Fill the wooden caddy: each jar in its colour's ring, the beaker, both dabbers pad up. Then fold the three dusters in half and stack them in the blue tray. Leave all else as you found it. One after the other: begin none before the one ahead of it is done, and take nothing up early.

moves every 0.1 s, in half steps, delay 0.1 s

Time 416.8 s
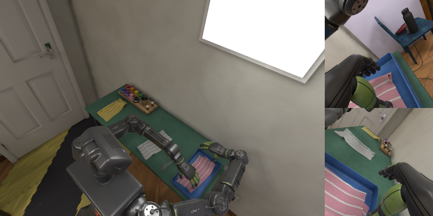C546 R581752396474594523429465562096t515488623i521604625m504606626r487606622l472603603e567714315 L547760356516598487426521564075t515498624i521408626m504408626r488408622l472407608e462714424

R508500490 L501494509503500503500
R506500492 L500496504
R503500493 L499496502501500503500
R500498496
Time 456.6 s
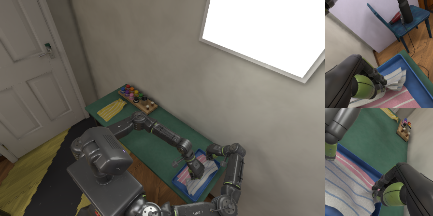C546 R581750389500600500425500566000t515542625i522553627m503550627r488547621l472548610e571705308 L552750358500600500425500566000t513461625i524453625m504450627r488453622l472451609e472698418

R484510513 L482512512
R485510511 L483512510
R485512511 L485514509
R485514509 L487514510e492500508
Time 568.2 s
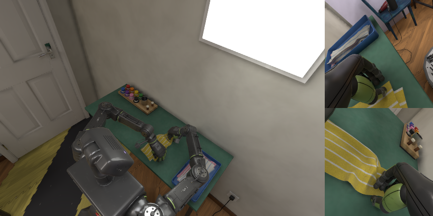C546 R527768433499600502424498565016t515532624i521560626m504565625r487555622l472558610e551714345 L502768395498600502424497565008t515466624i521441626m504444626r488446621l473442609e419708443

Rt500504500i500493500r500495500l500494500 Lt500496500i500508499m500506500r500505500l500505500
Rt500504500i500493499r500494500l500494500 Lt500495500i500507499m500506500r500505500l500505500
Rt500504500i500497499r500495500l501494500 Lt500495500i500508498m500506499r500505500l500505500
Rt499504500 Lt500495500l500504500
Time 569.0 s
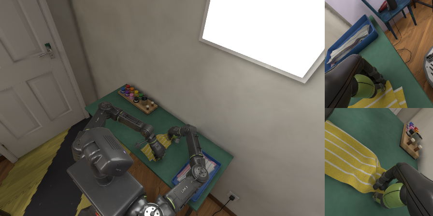C546 R527768434499600501424498565007t515541624i521559626m504566625r487547622l473549610e551714345 L501768395498600502424497565000t515460626i522450625m504453626r488453622l472451609e419707443

Rt500505500 Lt502480492i498509497m501505497
R502504494500500500500t500505500 Lt503471486i498515493m501508495
Rt501504498i499495498m500499499r500508500l499507500 Lt504471486i498516493m501509495
Rt502514494i499489497m500495499l500508500
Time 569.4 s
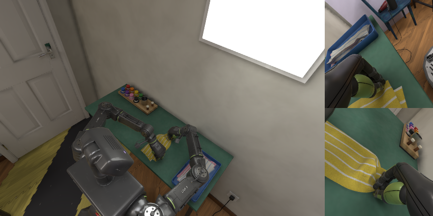C546 R527768434499600502424498565002t514546624i521559626m504565625r487551622l472552610e551714345 L501768395498600502424497565000t515454624i522449626m506453626r488453622l472451609e419707443

R500504496t504525489i499481494m500491498r500505500l500505500
Rt504527488i499479493m500491498
Ri498480492
Rt505517491i497485493
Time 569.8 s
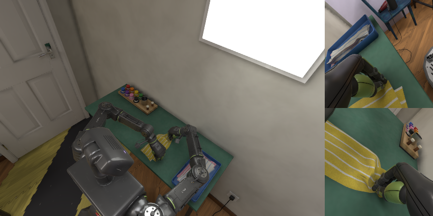C546 R527768434499600502424498565000t512557621i522552625m503561624r487553622l473555610e551715345 L502768395498600502424497565000t517454624i524450626m507453625r488453622l472451609e419707443

Rt505517491i497485494m501493498r500498500l500499500
Rt506518491l500498500
hold
Rr500499500
Ri497485493r500499500
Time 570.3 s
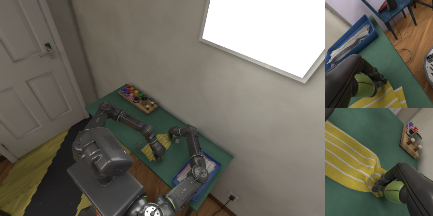C546 R527768434499600502424498565000t513557621i522551625m504561625r487552622l472553610e551714345 L502768395498600502424497565000t517454624i524450626m507453625r488453622l472451609e419707443

hold
Ri496486494
Ri495489495m500493497
hold
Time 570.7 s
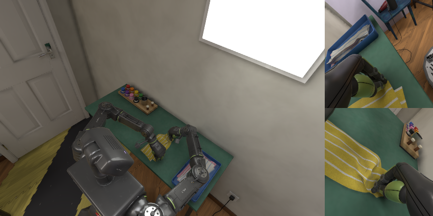C546 R527768433499600502424498565000t510558620i519549624m503561625r487551622l472553610e551715344 L502768395498600502424497565000t517454624i524450626m507453625r488453622l472451609e419707443

Ri501487494
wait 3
R501500498i499489495 L499498497t502476488i495515493m497507496
R501498498t507515492 L499496497t501477489
R501496498t507514494i500490496m501493498 L500494500t502478490i496514494
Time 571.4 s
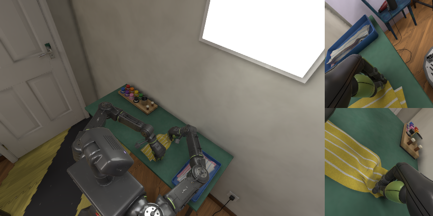C546 R527768433499600502424498565000t509558620i518548624m503561625r487551622l472553610e551714344 L501768395498600502424497565000t514453623i522449626m503454625r488453622l472451609e418707443

R499496497t508513494m502493497 L500492500t504480491
R499494497i502491496m502493497 L501492498t504481491m502506497
R499490497l500499500 L500492496t503483492m502505497
R499490497t506512494i499491496 L500490496i495511495
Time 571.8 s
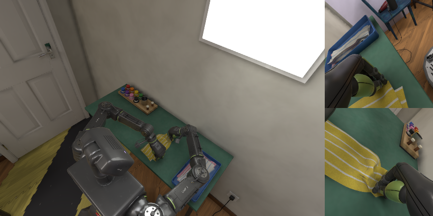C546 R527767433499600501424498565000t512558620i522548624m504562626r487551622l472553610e551714344 L502767395498600502424497565000t514450622i525452625m503454625r488453622l472451609e418707443

R499490497t505511495 L499490497t503484493
R499490497 L500490500
R501488498 L500490500t504485493
R501486498 L499488497
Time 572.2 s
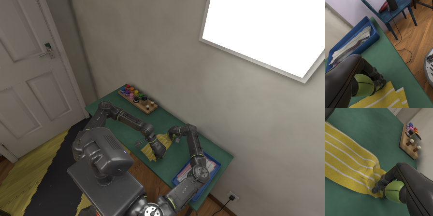C546 R527766433499600501424498565000t512558621i521548624m504562626r487551622l472552610e552713344 L502765395498600502424497565000t513449622i522450626m503453625r488453622l472451609e418706443

R499486497t505503497i499494498m500494498l500501500 L499488497t502508502i499500500m501497500r500496500l500496500
R499486497t503494501i500498498m500497499 L499486497t501508501i500499500m500497500
R501486498t503489504i501501499m500499500 L501486498t500508501i501499500
R499490497t503491504 L501490498t500505501i501502500
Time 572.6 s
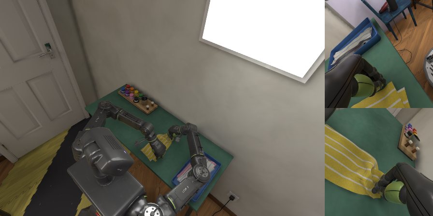C546 R527763433499600501424498565000t511555620i521546623m503561625r487551622l472553610e552712344 L501762395498600502424497565000t514451622i522447626m504452625r488450621l472447609e418705443

R499494497t502492503 Lt500503500i500502499
Lt499503500
Ri501503502 Lt499504500i500501499
Rt501492503i502503502 Lt499503500
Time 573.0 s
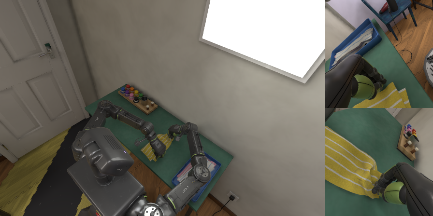C546 R527762433499600501424498565000t512554621i522547623m503561626r487551622l472553610e552712344 L502762395498600502424497565000t514453621i523450626m503453624r488449622l472447609e418705443

Rr500501500 L499496497i501498501m499496502r500499500
R499494497t500483504i503510502m500505500r500508501l499507501 L499490497t498512502i502491502m498489503r499492501l499493502
R499490497t500474505i503524504m500514501r500521501l497519502 L501482498t498528503i502477504m497474504r499478502l498482502
R501486498t500465503i503530502m500517500r500530500l499527500 L500476500t498537502i502471503m498470503r500475501l499473500
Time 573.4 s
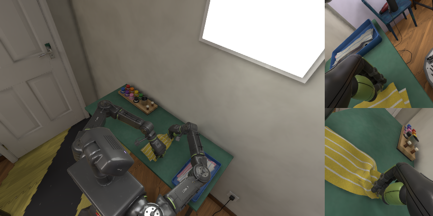C546 R527762433499600501424498565007t512540624i525557626m503566626r487559623l471561611e552711344 L502760395498600502424497565007t512464623i524442628m502441627r487440623l471439611e418704443

R501484498t501470500i499521500m500516500r501523499 L497472501t500528500i500473501m500476500r501477499l501477499
R499480497i497515498m500510499l501512499 L493470510t501515499i499484498m501487499r500487498l502486498
R500478496t501491499r500504499l502507499 L488470519500502500500t501505500i498492498m501494498r500495499l502494499
R505476493t501497500i498505500 L483476530498504499500t501501501i498493498m502498499r500497500l501497499
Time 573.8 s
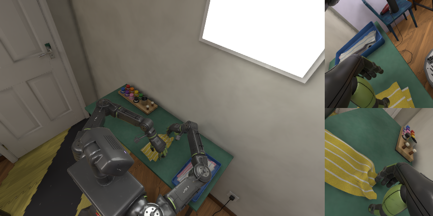C546 R527758433499600502424498565056t513511624i523582625m503583626r488582622l471583610e553710344 L500754398498600502425497566059t513491623i524418628m502417627r487418622l472416610e416701444

R508476490t501499500m501501500 L481482540498506499500t501499501i498498498m502499499
R512478488t501500500i499500500 L479486545498506499500i499500498r500499500
R515482485t501500500 L475484548499506497500
R520484483 L476484551501506498500t501499500
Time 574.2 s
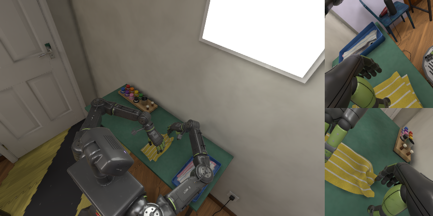C546 R530754431499600501424498565058t514510625i522583625m504583626r487583621l472585610e555708342 L495751408500600501428499569059t514490624i522416626m504416626r487417622l472414609e407701444

R521486481t501500500i499500500 L481486551500506500500i499501499m500501499
R521486481 L491488553500506500500t501499501
R522488479 L501492555500508500500e502496501
R522488479e514492482 L510496554499508502500e514496502
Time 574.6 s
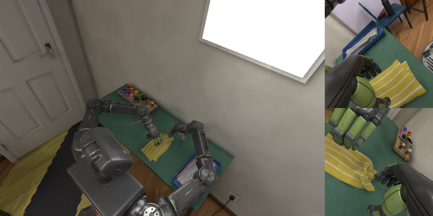C546 R534751427499600502424498565058t514510625i521583625m504583626r487583621l472585610e558707338 L493749420500600500431500573057t515490624i521417625m504417625r487417622l472414609e404700443

R522490479502500501500e514492482 L514498554499508502500e524500504
R522492479503500503500 L517498553500508500500
R524494480 L516498555502508501500
R524494480503500503500 L517498553502508501500
